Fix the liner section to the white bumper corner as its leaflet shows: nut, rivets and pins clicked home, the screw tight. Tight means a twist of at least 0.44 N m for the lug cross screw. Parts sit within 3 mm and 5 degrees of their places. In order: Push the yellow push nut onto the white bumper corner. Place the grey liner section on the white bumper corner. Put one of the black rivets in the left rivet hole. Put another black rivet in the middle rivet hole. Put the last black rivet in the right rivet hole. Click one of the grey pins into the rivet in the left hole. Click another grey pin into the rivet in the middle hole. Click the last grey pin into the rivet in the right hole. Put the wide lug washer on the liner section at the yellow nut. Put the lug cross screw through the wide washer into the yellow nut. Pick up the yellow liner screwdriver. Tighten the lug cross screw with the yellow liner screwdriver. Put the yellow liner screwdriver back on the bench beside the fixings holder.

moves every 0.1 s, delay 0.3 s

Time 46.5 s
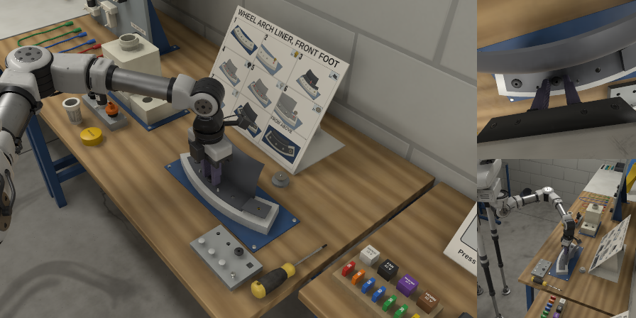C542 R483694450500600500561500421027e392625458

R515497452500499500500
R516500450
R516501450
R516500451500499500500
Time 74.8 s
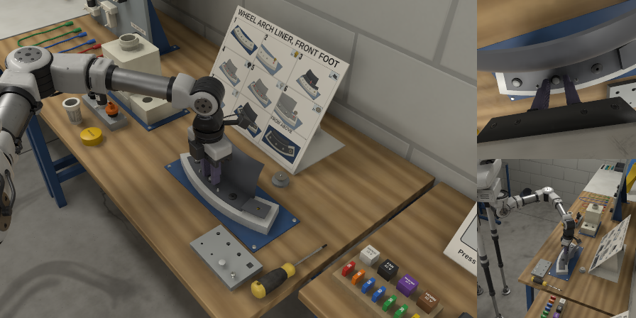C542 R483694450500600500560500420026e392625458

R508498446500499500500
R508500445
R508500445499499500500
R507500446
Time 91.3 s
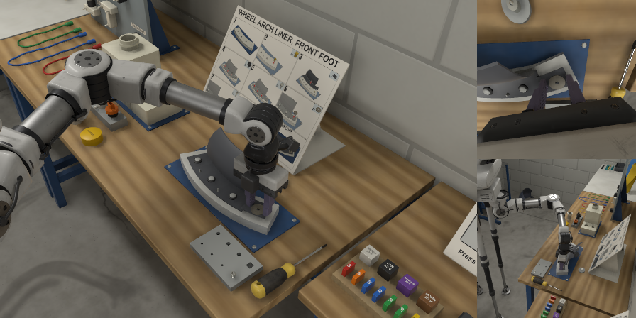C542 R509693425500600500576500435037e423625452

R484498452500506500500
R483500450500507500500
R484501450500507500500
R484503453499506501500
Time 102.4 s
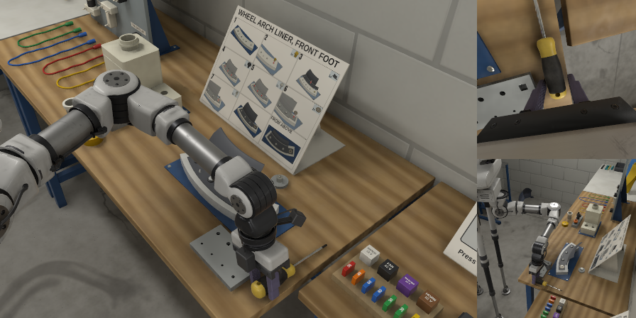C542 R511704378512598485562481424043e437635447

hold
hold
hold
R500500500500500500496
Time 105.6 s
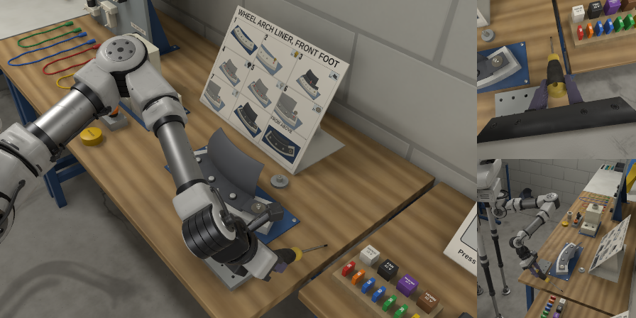C542 R516686382552576538563496423032e447612437

R501496501510501491500
R501497501510501491500
R501497501509500491500
R501498501508500493500
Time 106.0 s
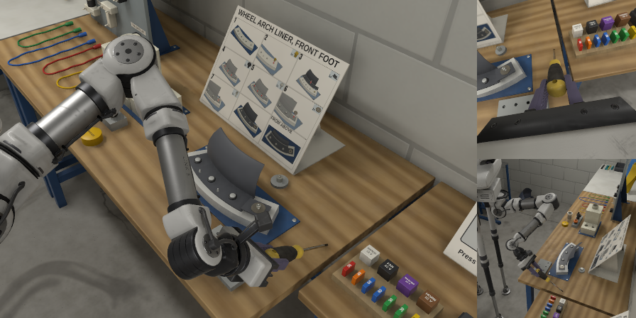C542 R516684382562562548562498422032e451610432

R500499500505500496500
R500499500
hold
hold
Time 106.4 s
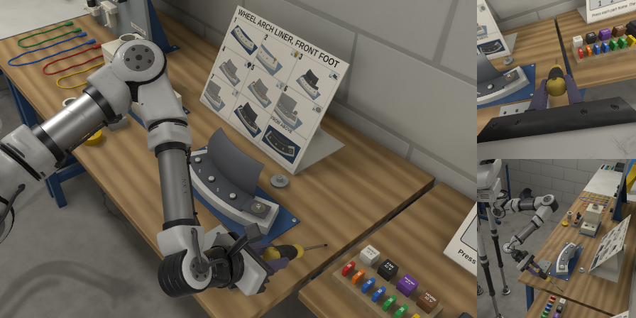C542 R517683383568550553562500421032e455610428

R500500500500500500490
hold
hold
hold
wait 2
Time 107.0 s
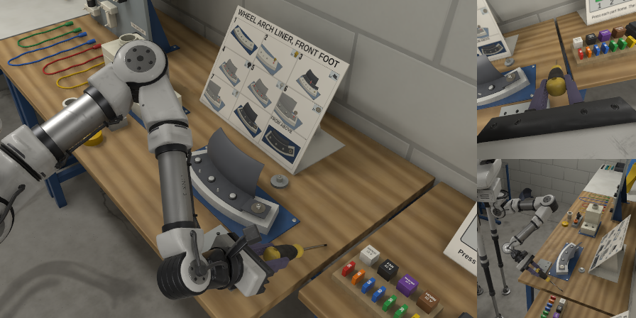C542 R517683383568550554562500421031e455610428

R500498500
R500491500e499492501
R500483500e499484501
R500479500e500480501
R500482500e501482500
R500489500e501489500
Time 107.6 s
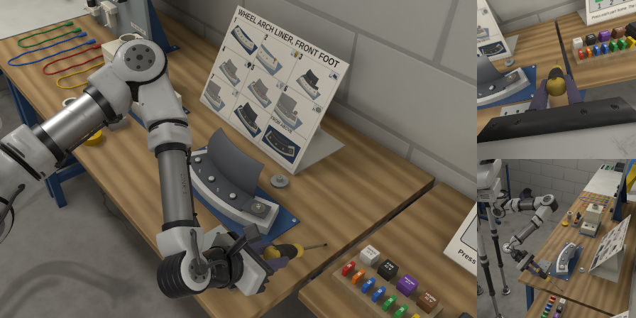C542 R517681383568550553562500421031e455606428

Re501496500
R500500500
hold
hold
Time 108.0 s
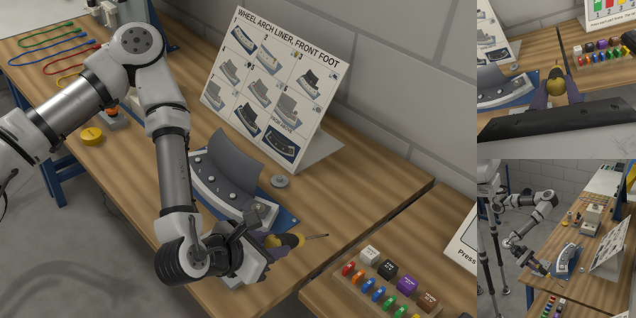C542 R517675383568550553562500421031e455602428

R500498500499499499500
R499491504493496497500
R499482508485491495500
R498475511478485492500
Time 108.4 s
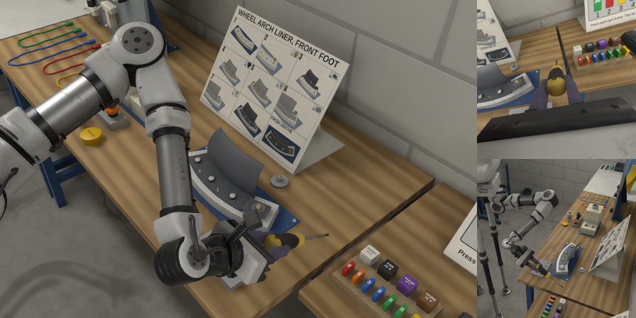C542 R517674383568550553562500422031e455602429

R498473513473481490500
R498474512470478489500
R498474512469475490500
R498476511470473491500
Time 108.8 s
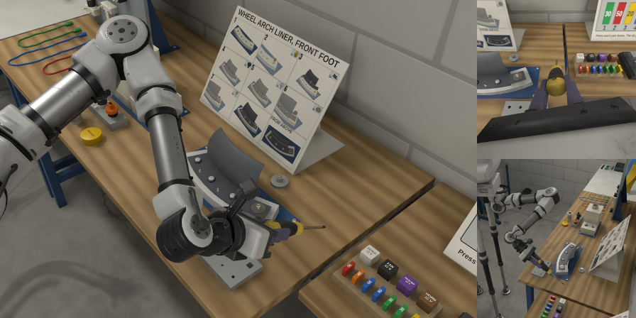C542 R516665387563560550575471440031e445603438

R498478510472472491500
R498479509473471492500e489503507
R498480509473470493500e489495505
R498479508474469494500e489488503
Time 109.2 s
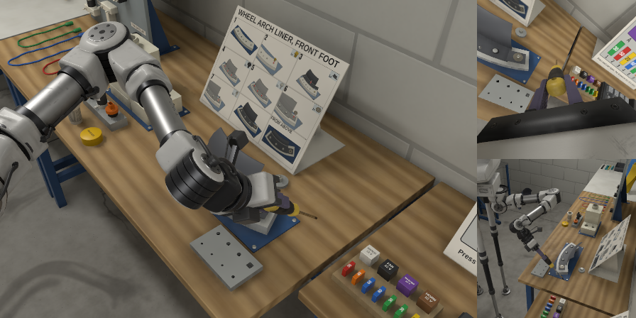C542 R515655392553573543583445491031e437610445

R498481509475468494500e492493502
R497482510477467495500e491488501
R497484511478466497500e491487501
R497486513479465498500
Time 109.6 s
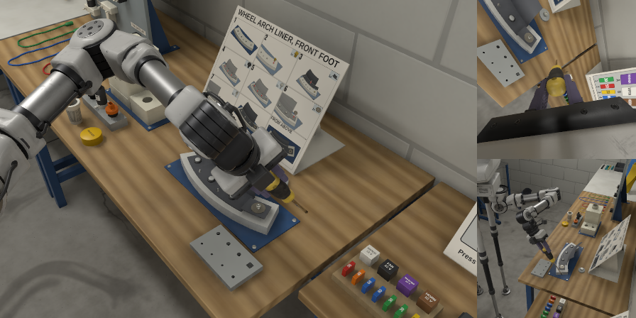C542 R514646396542584533568446549031e433607447

R497489514480464499500
R497491516482464500500e492492501
R497493518483463501500e490486500
R496495521485462501500
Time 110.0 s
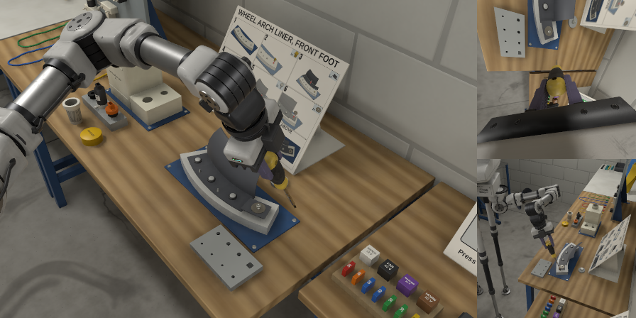C542 R513640401530593524530468590031e430605447

R496497523486462502500
R496499526487462504500
R496500528488462505500
R496503530490462506500
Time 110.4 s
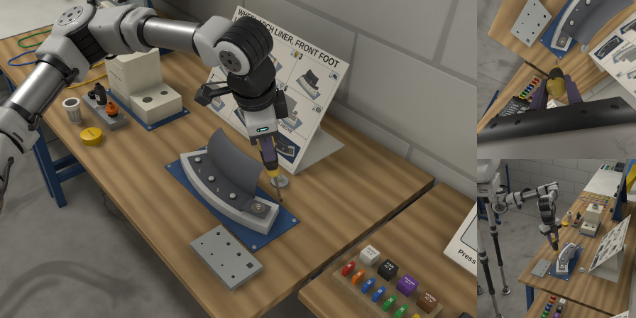C542 R511638410516598514477490597031e426602448

R496506530492465506500
R497512521494475505500e496501502
R498516511497485503500e495496501
R500512503e498494499
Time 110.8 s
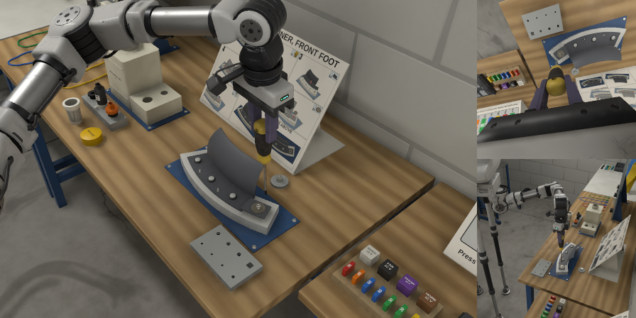C542 R510640422503600503430500571031e425602449

R500504500
R500500500500500500500
hold
hold
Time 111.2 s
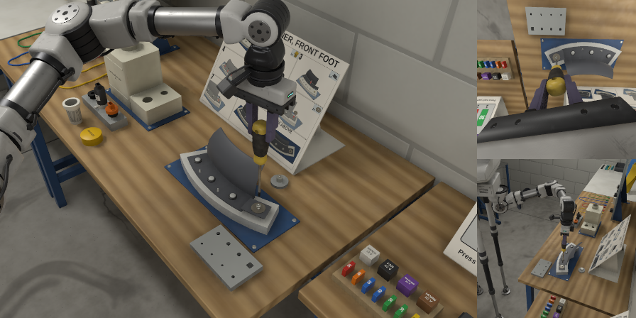C542 R509644425500600500421499561031e423601449

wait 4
R499506499
R499512499499500499500
R499513499
R500510500
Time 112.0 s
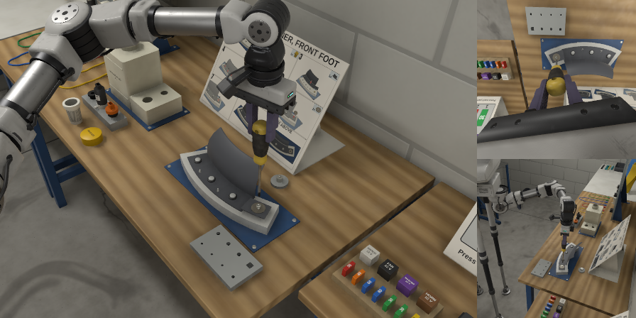C542 R509644425500600500421500561031e423601449

R500508500
R500507500500501500500
R499506500500505500500
R499505500500512500500
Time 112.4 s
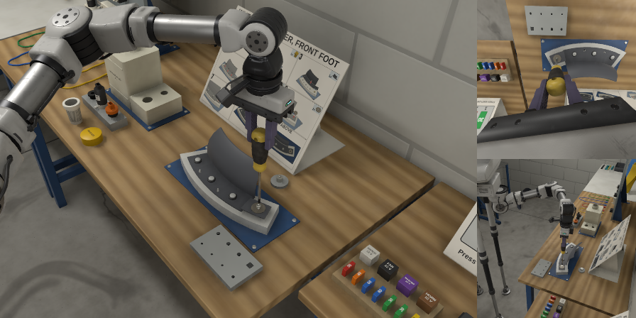C542 R509650425500600499421501561031e422604450

R500503500500526500500
R500503500500536501500
R500504500500527501500
hold
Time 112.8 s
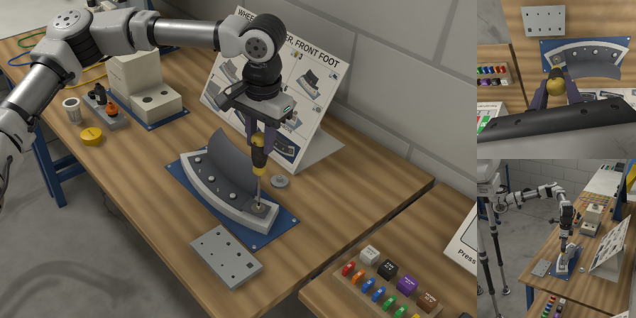C542 R509651424501600500429501570031e422605451

hold
hold
R500505500499525501500
R500506500499548501500
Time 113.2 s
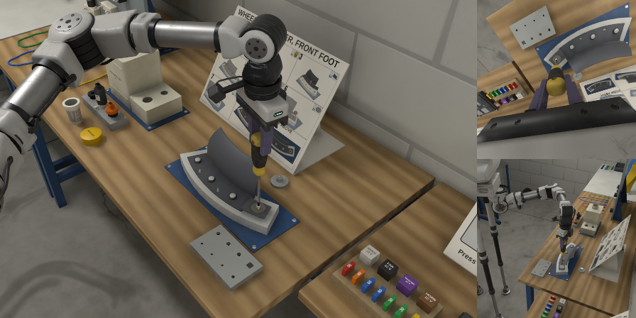C542 R509651424500600500452500588031e423606451

R500506500499558501500
R500506501499558501500e500505501
R500506501499558501500e499499500
R500506500499559501500e501501500
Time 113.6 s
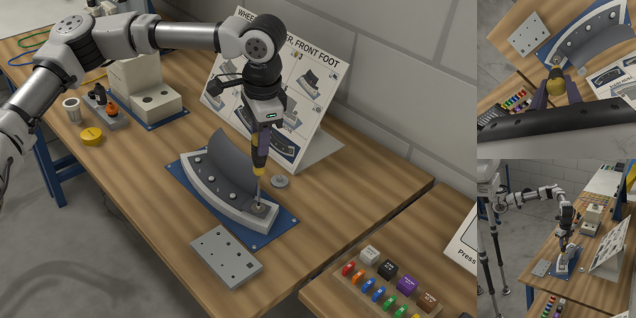C542 R509651425500600500493500600031e423609451

R500506500500559501500e502508501
R501506500499559501500e502508501
R501506500499558502500e499499500
R500506499499558501500e500498500
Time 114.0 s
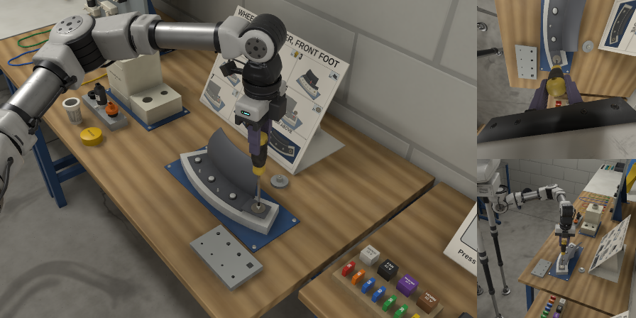C542 R509651425500600501569499572031e423609451

R500506499499559501500
R500506500499559502500
R500506500500559502500e501502500
R500506500500558502500e499496499
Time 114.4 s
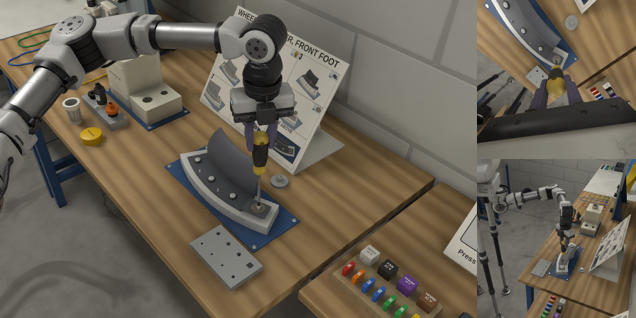C542 R509651425501600501600499498031e423609451

R500506500500558502500e500501500
R499506500500555502500e501507501
R499506500500536502500
hold
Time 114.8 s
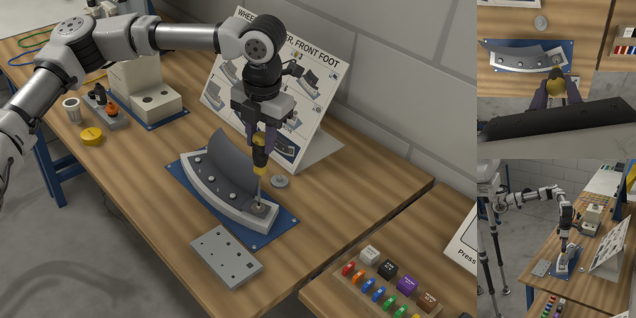C542 R509651425501600501566500425031e423608451

R500506501500504501500
hold
hold
R500502500500497501500
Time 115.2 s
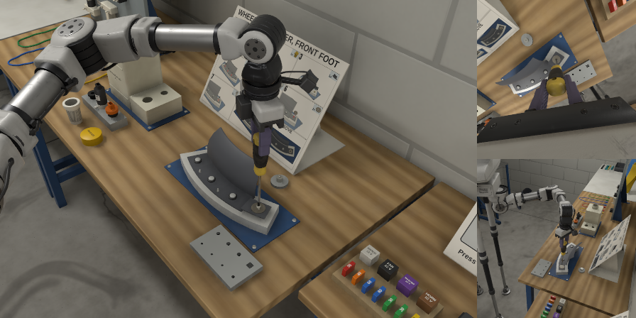C542 R509652425501600501530500405031e423610451

R500498500500493501500
R500497500500491501500
R499496500500486501500
R499497500500469501500
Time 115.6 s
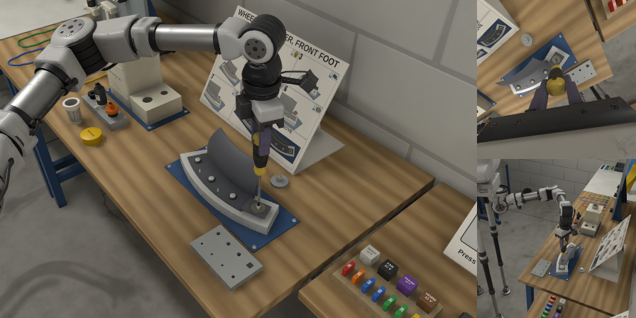C542 R509651425501600500533500406031e423609451

R500499500500452500500
R500500500500444499500
R500500500500442499500
R500500500500442500500
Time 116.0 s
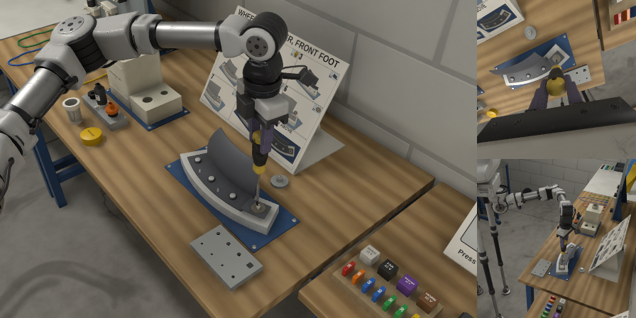C542 R509650425500600500563501422031e423606450

R500500501500442500500
R500500500500442499500
R499500500500442499500
R499499500500442500500
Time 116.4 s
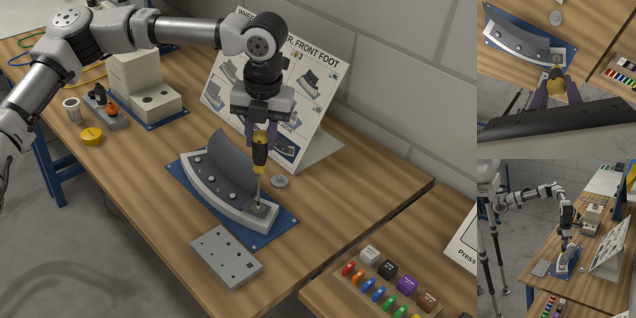C542 R509651425499600500600501496031e422602449

R500499500500442500500
R501500499500442500500e500496499
R500500500501442500500e500502501
R500500500501442499500
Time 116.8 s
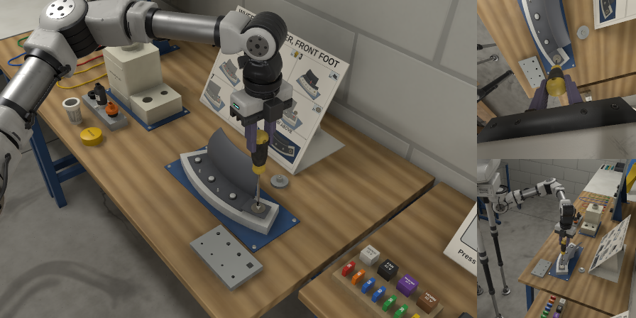C542 R509650425499600500569501573031e421596448

R500500500500442499500e499500500
R500500500500441500500e501501500
R500500500500441500500e500499500
R500500500500442500500e500502501
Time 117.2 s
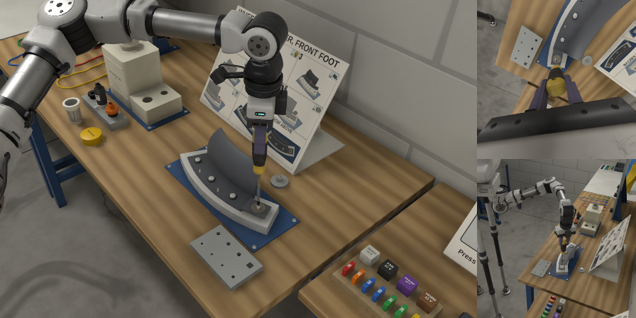C542 R509651425500600500490500600031e421596448

R500500500500442499500
R500500500501442500500e500501500
R500499500501442500500e501501500
R500500500500442500500e500500500
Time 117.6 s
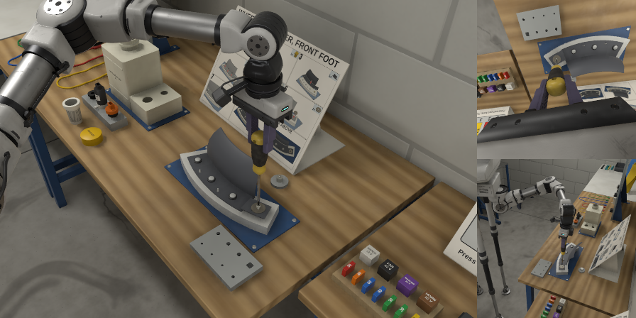C542 R509651425500600499418501558031e421596448

R500500500500445500500e500503501
R500503500500465500500
R500506500
R499506500500502500500
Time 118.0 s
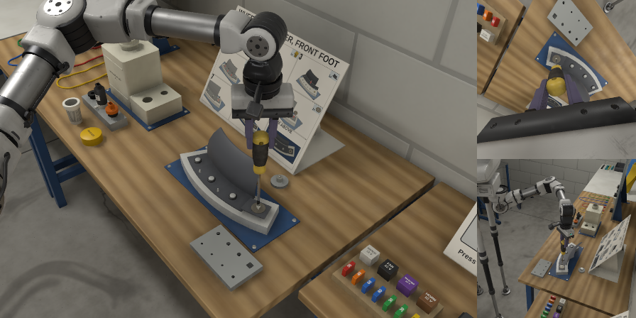C542 R509651425500600500403500476031e421596448

R499505500500511501500
R500506501500530501500
R500506501500549501500
R500506501500559501500
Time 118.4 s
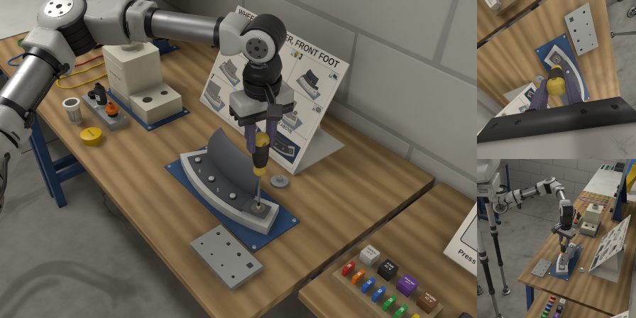C542 R509651424501600500408501460031e421598449

R500506500500561501500
R500506500500562501500
R500506500500562501500
R500506500500562501500
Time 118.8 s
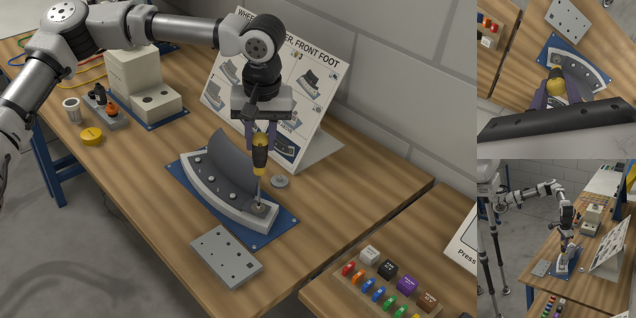C542 R509651425501600500404501527031e422602450

R500506500499562501500
R500506501499562501500
R500506500499562501500
R500506500500562501500
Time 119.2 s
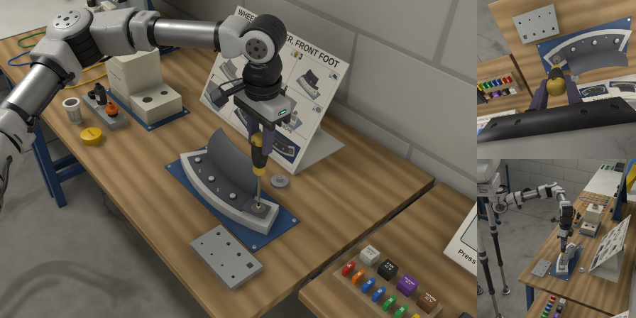C542 R509652425500600500459500591031e423606451

R500506500500562501500
R500506500499562502500e499498500
R500506500499562502500e500496499
R500506500499562502500
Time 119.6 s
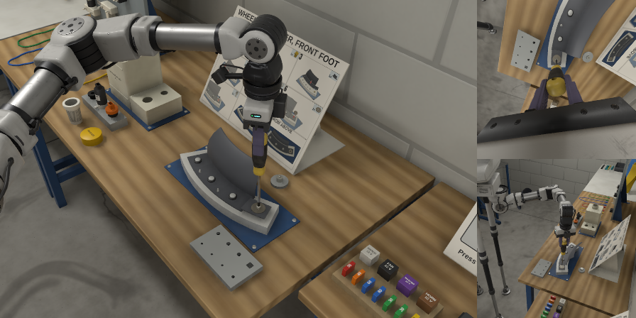C542 R509652425500600500543499590031e424610451

R500506500500562501500
R499506500500562502500e500499500
R500506500500562502500e498496500
R500506500499562502500
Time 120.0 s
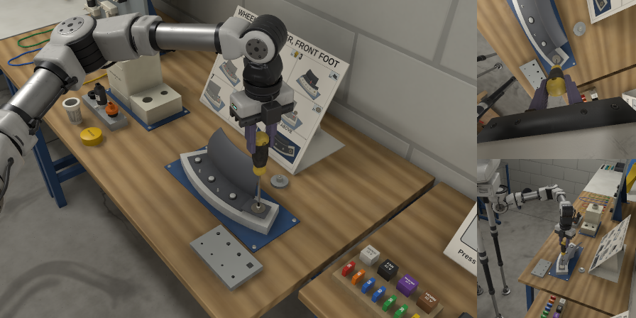C542 R509652425500600501597500525031e424610451

R500506500500562502500
R499506500500562502500e499504501
R499506501500557502500e497496500
R499506501500537502500e497496500
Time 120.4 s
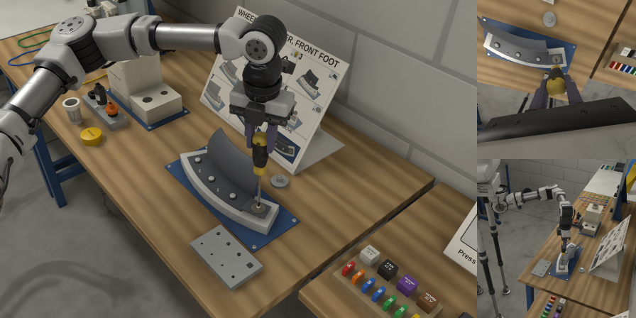C542 R509652425501600501581500442031e424610451

R500506501500516502500e499499500
hold
hold
R499502500500498501500
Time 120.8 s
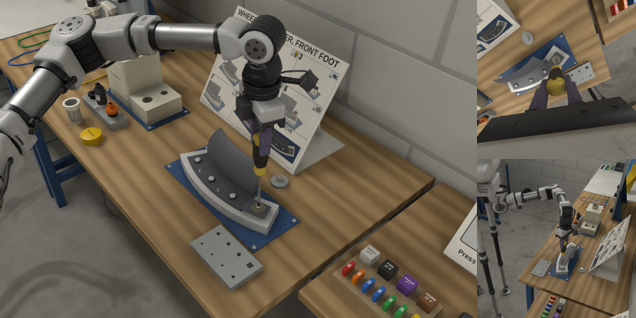C542 R509652425501600500531500405031e423608451

R499498500500494501500
R499497500500491501500
R499496500500486501500
R499497500500469501500
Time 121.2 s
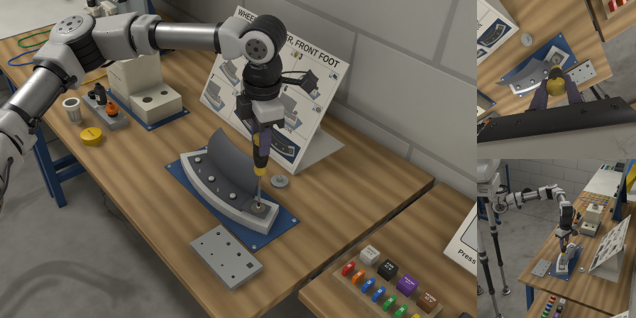C542 R509652425501600500533500406031e423607451

R500499500500452500500
R501500500500444499500
R500500500500442499500
R500500500500442500500
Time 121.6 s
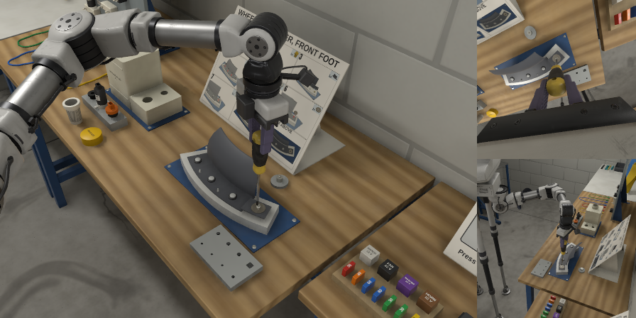C542 R509651425499600500563501422031e423604450

R500500500500442500500
R500500500500442499500
R499500500501442499500
R499500500500442500500e499493498
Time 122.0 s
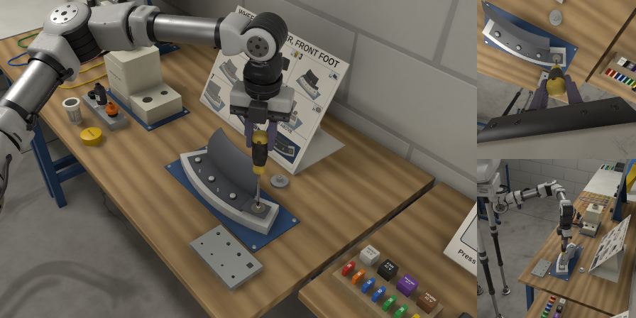C542 R509651425499600500600501496031e422599449

R500499500500442500500e500501500
R501500500500442499500
R500500500500442499500e500502501
R500500500500442500500e500502501
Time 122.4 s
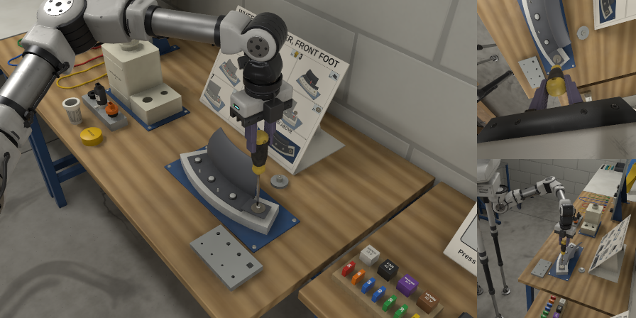C542 R509651425499600500568501573031e421596448

R500500500500442500500
R500500500501442500500e500500500
R500499500501441500500
R500500500500441499500e500500500
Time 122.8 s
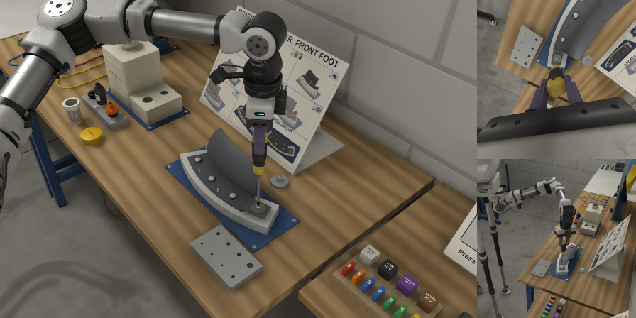C542 R509651425500600499490501600031e421595448

R500500500500442499500e499504502
R500500500500442499500
R500500500500442500500e501502500
R500500500500442500500e501502500
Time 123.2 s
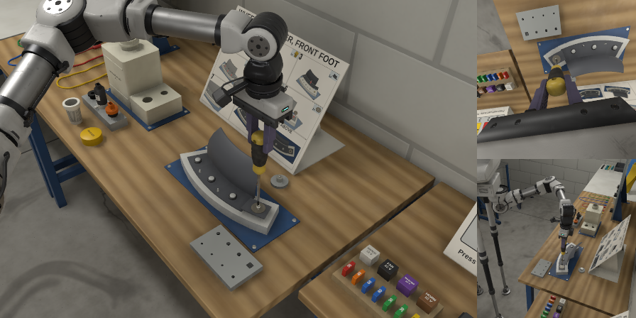C542 R509651425500600500418500557031e421596448

R500500500500446500500
R500502500500465500500
R500505500
R500506500500502500500
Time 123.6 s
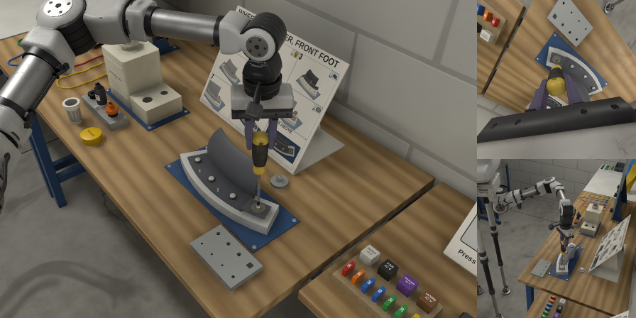C542 R509651425500600500403500477031e421595448

R500505500500511501500
R500506500500530501500
R500506501500549501500
R500506501500559501500
